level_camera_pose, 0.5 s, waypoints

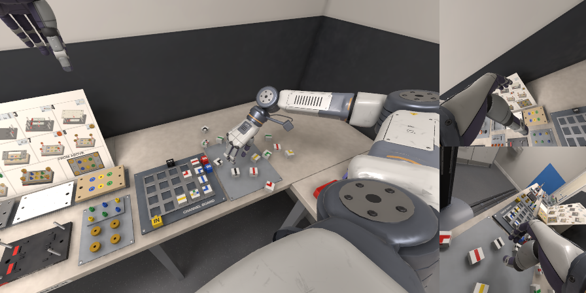R 66 493 430, -9 100 -2, -80 -8 -59, 38, tips 15 20 125, 23 73 125, 6 74 126, -10 41 66, -21 39 59. L -325 135 394, 0 100 0, 61 0 -79, 96, tips 15 12 123, 21 -106 124, 4 -106 125, -13 -107 122, -28 -104 102. Base. Camera 1430, 0 71 70, 100 0 0
R517623357491600498420492441038t500500500i500500500m500500500r500500500l500500500 L419534348500600500561500421096t500500500i500500500m500500500r500500500l500500500 B500500500

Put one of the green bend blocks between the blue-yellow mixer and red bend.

R547627373483598494434485426038l500500499 L419534349500600500561500421096
